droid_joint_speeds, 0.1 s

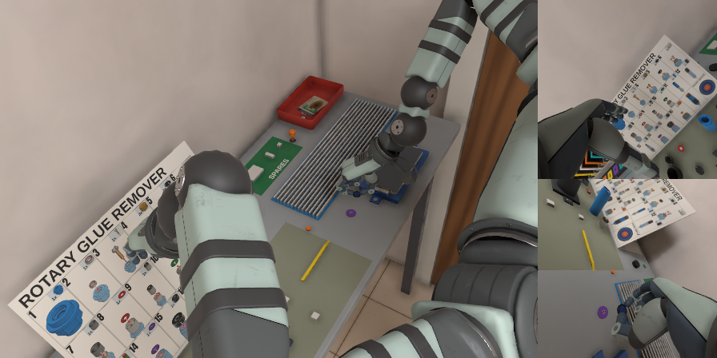R joints 110 45 28 130 8 38 -65, 400 -159 62, 1 0 -100, 88 48 1, 6, tips 15 25 90, 16 51 91, 5 37 55, -8 35 49. L joints 147 62 57 121 72 0 -34, 468 293 330, 0 0 -100, -100 0 0, 81, tips 13 10 103, 18 -89 104, 3 -89 105, -11 -90 102. Torso joints 825. Base. Camera 90 513 879, 45 -54 -71, -83 -54 -11

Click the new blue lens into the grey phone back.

[0.53, 0.81, -0.55, -0.27, -0.11, -1.05, -1.03, 1.00, 0.000, 0.000, 0.000, 0.000, 0.000, 0.000, 0.000, 0.000, 0.000, 0.000, 0.000, 0.000, 0.02, -0.03, 0.02, -0.03, 0.02, -0.04, 0.00, 0.00, 0.000, 0.000, 0.000, 0.000, 0.000, 0.000, 0.000, 0.000, 0.000, 0.000, 0.000, 0.000, -0.017, 0.000, 0.000, 0.00]
